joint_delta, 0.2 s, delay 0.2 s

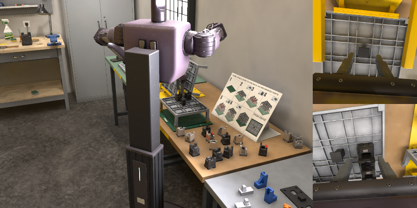R joints 91 -5 -116 76 -64 7 -146, 452 70 168, 0 0 -100, 67 74 0, 59. L joints 74 62 -118 77 13 20 79, 629 304 185, 66 -57 -48, 65 76 0, 50. Torso joints 926. Base. Camera -1256 -723 906, 79 45 -41, 49 -87 -2

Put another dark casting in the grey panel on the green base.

R531648547712454446679500 L500500500500499499500500 B500500500
